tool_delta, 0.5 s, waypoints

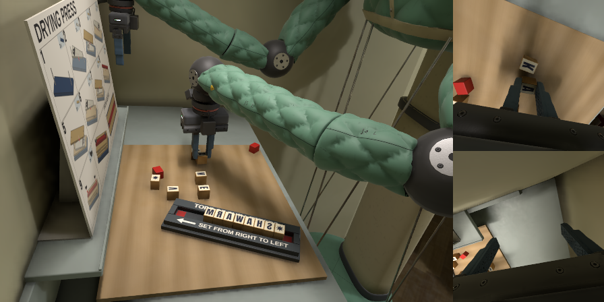R -277 272 959, 0 100 0, -9 0 100, 110. L -16 438 716, 0 100 0, 96 0 29, 25. Camera 487, 6 51 86, 99 -11 0

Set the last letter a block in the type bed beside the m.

R500500500500500500500 L452487451500500473476
